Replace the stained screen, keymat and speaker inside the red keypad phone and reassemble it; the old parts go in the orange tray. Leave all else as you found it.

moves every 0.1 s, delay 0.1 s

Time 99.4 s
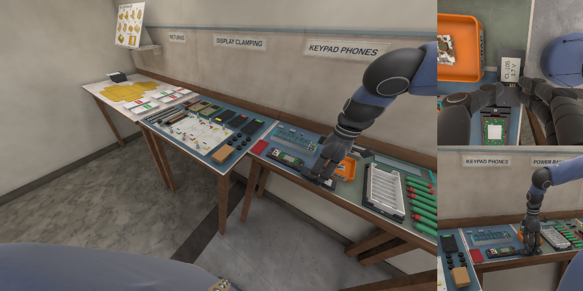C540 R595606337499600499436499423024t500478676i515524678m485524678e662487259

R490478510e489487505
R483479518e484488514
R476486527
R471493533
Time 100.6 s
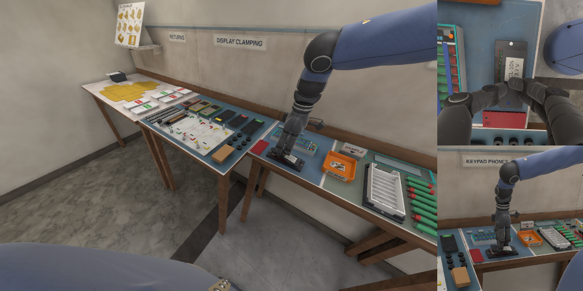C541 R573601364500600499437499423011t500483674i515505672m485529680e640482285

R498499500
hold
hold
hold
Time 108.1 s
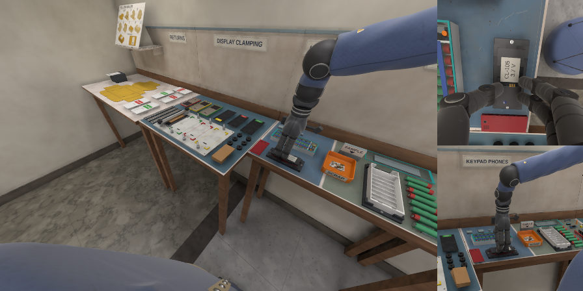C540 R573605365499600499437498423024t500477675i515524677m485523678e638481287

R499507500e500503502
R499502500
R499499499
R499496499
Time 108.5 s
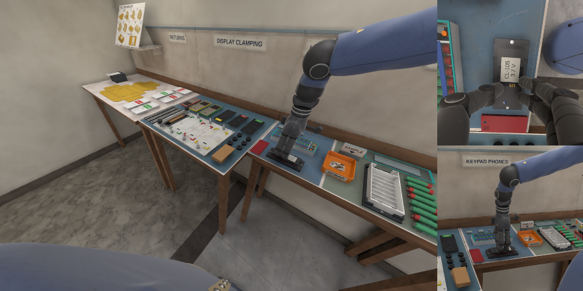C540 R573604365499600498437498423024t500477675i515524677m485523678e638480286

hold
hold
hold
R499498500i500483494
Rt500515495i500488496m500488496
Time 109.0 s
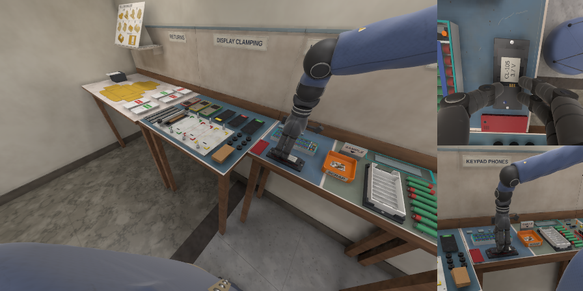C541 R573604364499600499437498423024t500477675i515524678m485523678e638480285

Rt500504499i500496499m500496499
Rt500496501i500502500m500502500
Rt500495501i500503500m500503500
Rt500494501
hold
R498499500500501500500i500502500m500502500
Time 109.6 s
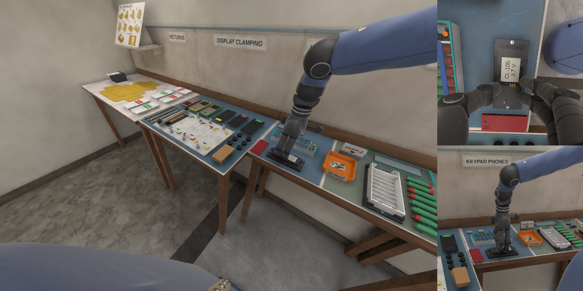C540 R573604364499600498437498423031t500472676i515526678m485526678e638480286

R497496500500507500500
R496492502500515500500
R492491507500523500500
R487492512500528499500e492505512
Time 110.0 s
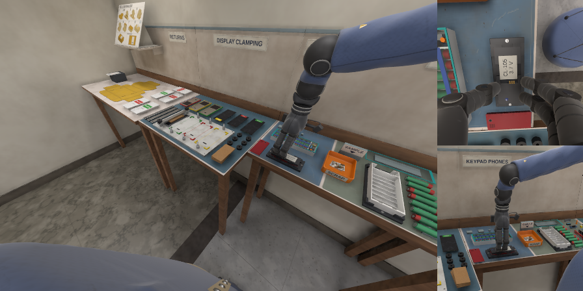C540 R572602365498600499426498433034t500471677i515528678m485527678e638480286

R482494517500533499500e487507518
R478496520500537500500e486511521
R478499522500538500500e486514523
R478500522500538500500e485515524
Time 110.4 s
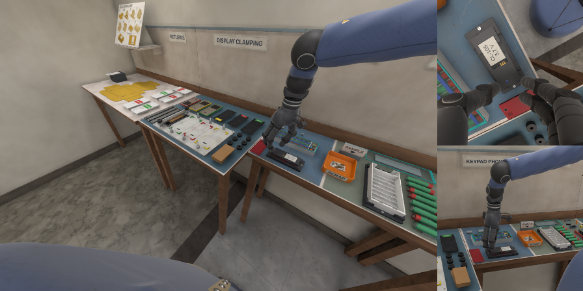C541 R565600373498600499403498477034t500471677i515528678m485528678e634483292

R477501521500538500500e485515523
R478504520500537499500e478503519
R482508517500535499500e480502516
R486510512500531500500e489510514
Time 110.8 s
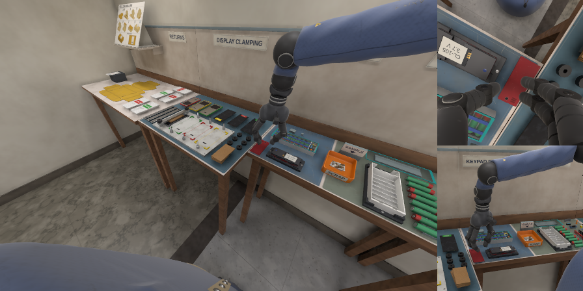C541 R556602382499600500405499532034t500471677i515528678m485528678e626487301

R493511506501526500500
R497509502501520500500
R498505500500511500500
R498501500500503500500
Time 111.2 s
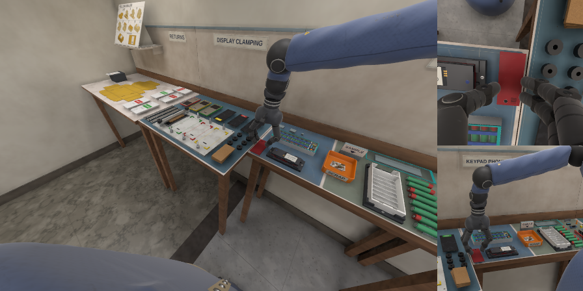C541 R554606384499600500422499563034t500471677i515528678m485528678e624491305

hold
hold
R500501500
R500504500
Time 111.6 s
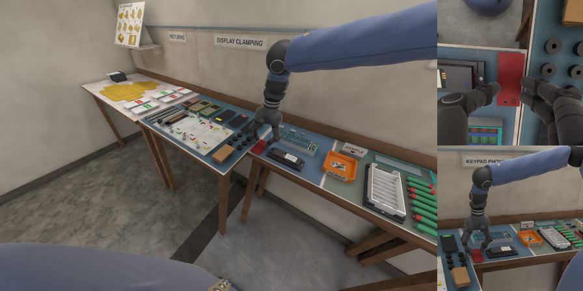C541 R553606385499600500422499563034t500471677i515528678m485528678e624491306

R499506500
R499506500
R499504500
hold
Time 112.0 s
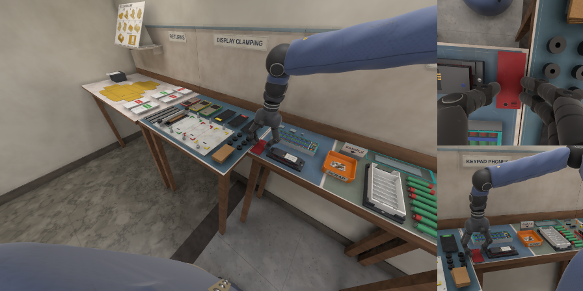C541 R554609385499600500422499563034t500471677i515528678m485528678e624493306

Rt500504500i500496500m500496500
Rt500505500
Ri500496500
Rt500506500i500499500m500495500
Rt500505500i500501500m500501500
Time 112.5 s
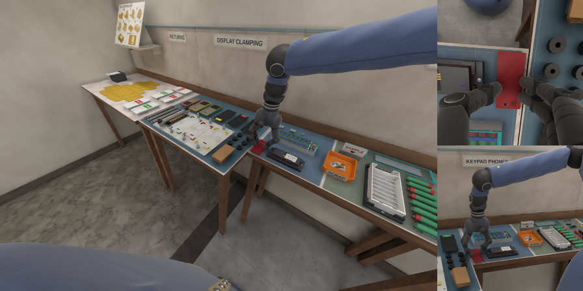C541 R554609385499600500422499563028t500475677i515525678m485525678e624493307

Rt500508497i500494498m500494498
Rt500516493i500487496m500487496
Rt500523489i500480493m500480493
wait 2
R499497499
R499494499500499500500
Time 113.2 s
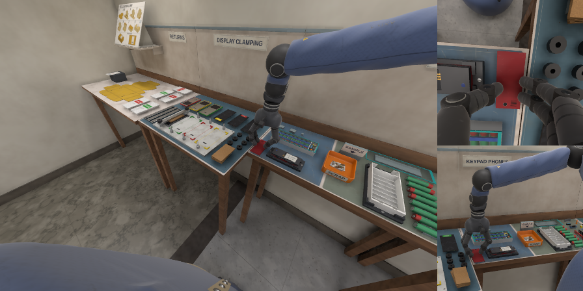C541 R554609385499600500422499563027t500476676i515525678m485525678e624493307

R499490499500493500500
R500487499500485499500
R503483496500477499500e497482492
R507481491500471500500e501478486
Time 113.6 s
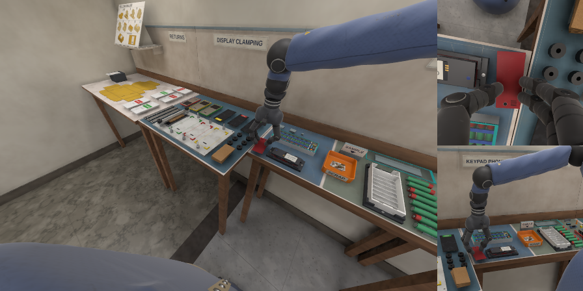C541 R554605384499600500414499551026t500477676i515525678m485525678e624490305

R513483485500467500500e507479481
R517488480500464500500e511483479
R520493478500463500500e514485478
R520496478500463500500e514487478
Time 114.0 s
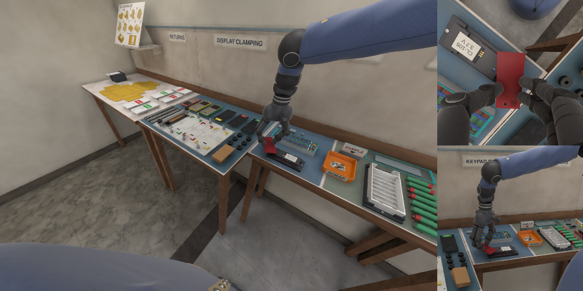C541 R560599378499600500400499503026t500476676i515525678m485525678e626481297

R521499477500462500500e514488478
R520499477500462500500e513489479
R518500479500465499500e510490482
R514501483500469500500e507492485
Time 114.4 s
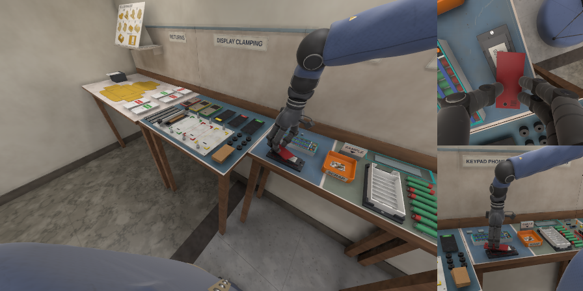C541 R569599368499600500413499450025t500477676i515524678m485525678e632475287

R510504488499474500500e504496491
R506503493499480500500
R502503497500489499500
hold
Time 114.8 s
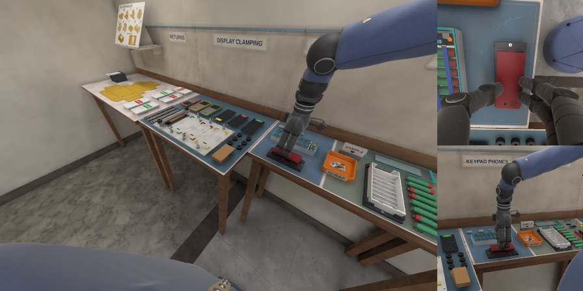C540 R574601364499600499436499423026t500476676i515524678m485525678e634472282

hold
hold
R499500499
R499502499500501500500
R499503500
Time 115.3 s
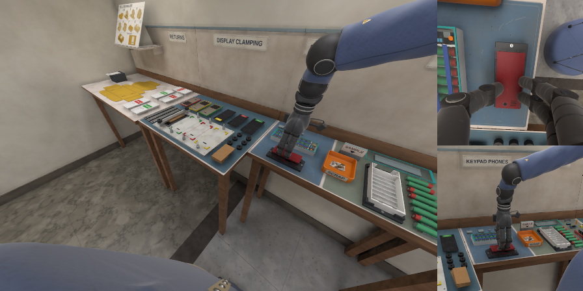C540 R574601363500600499437499423025t500477676i515524678m485524678e634472282

R499503500
R499503500
R499503499
hold
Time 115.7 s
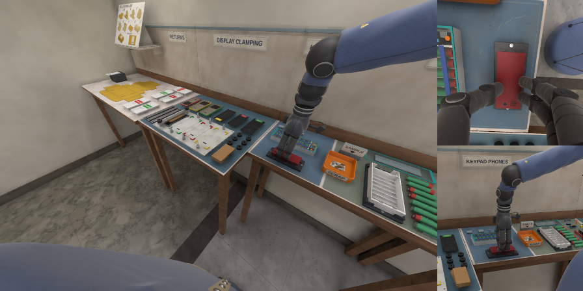C540 R574603363499600499436499423025t500477676i515524678m485524678e634473283

hold
hold
R498503500
R498506500
R499509500
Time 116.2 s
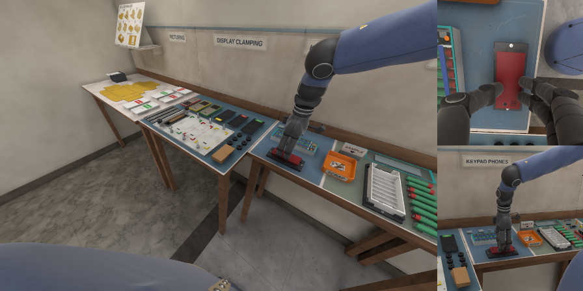C540 R574603364500600499436500423025t500477676i515524678m485524678e634473284

R499511500
R499512500
hold
R499508499
R499503499
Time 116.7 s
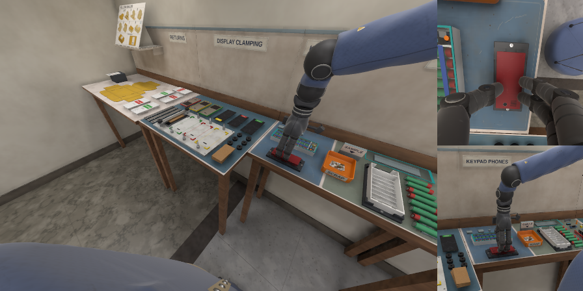C540 R574604364500600499436500423026t500477676i515525678m485525678e634474285

R499499499
R499497499
R499496499
hold
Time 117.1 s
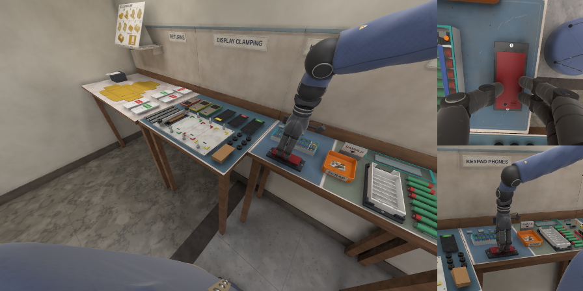C541 R574603363500600499436499423025t500477676i515525678m485524678e635474283

hold
R498497500
R498498500t500523491i500482494m500482494
Rt500516494i500487496m500487496
Rt500504498i500496498m500496498
Rt500495500i500502500m500502500
Rt500494501i500503500m500504500
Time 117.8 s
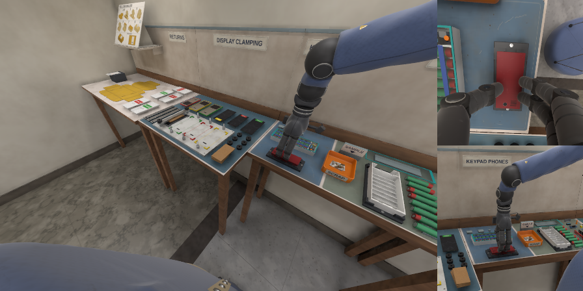C541 R574603363500600499436499423026t500476676i515524678m485524678e635474283

Rt500494501i500504500
Rm500504501
Rt500499500i500501500m500505500
hold
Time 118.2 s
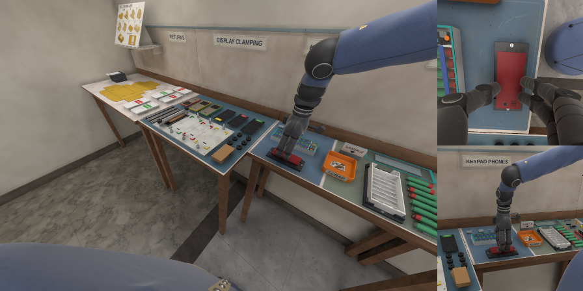C541 R574603364500600499436500423033t500471677i515528678m485525678e634474283

R499499499m500502500
Rm500499500
hold
hold
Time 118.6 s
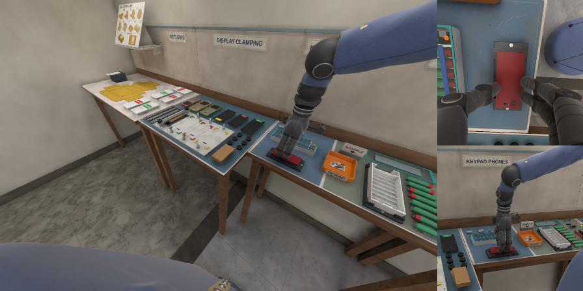C540 R574603363500600499436499423035t500470677i515528678m485529678e635474283

R499495500
R498490499
R497485497e497492495
R495482495e496489493
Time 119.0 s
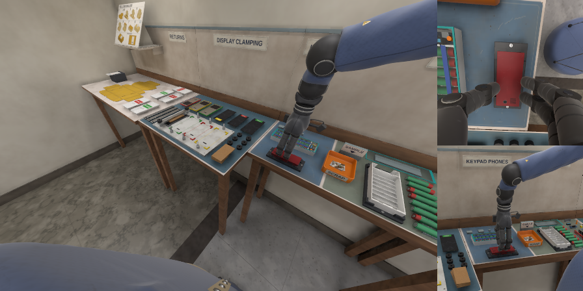C541 R573601363499600499436499423035t500470677i515528678m485528678e635473283

R493475493e496487490
R492468492e497485487
R491463490e496482485
R490461489e495481484
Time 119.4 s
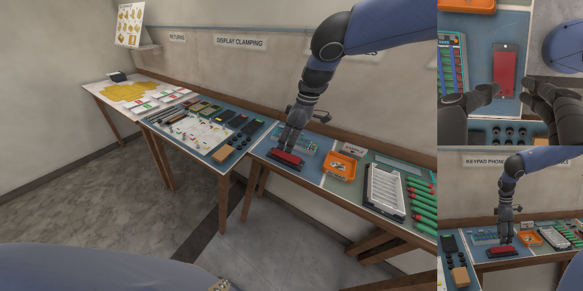C541 R571590360500600500436500423035t500470677i515528678m485528678e633467278

R491465490e494484486
R493470492e495487488
R494478495e496491492
R496485497
